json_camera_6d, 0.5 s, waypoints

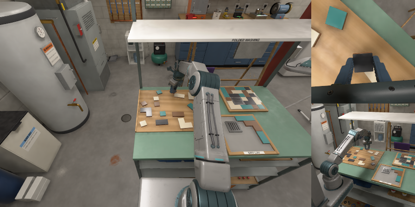R 132 -102 1005, -12 59 80, 69 -53 50, 38. Base. Camera 717, 0 -69 -72
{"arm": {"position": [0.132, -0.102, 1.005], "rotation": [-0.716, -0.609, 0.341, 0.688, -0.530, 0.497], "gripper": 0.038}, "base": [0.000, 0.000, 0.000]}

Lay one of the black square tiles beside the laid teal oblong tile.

{"arm": {"position": [0.283, -0.011, 0.910], "rotation": [-0.543, -0.713, 0.443, 0.834, -0.399, 0.381], "gripper": 0.000}, "base": [0.000, 0.000, 0.000]}
